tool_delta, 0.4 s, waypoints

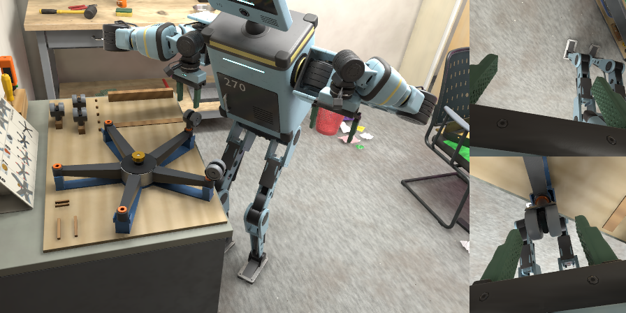R -95 728 1330, 0 100 -1, -82 0 57, 62. L 350 655 1085, 0 100 0, -85 0 53, 110. Base. Camera 930, 5 58 81, 100 -9 0

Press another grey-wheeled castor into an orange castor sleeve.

R541648506501501465500 L500501500 B500500500
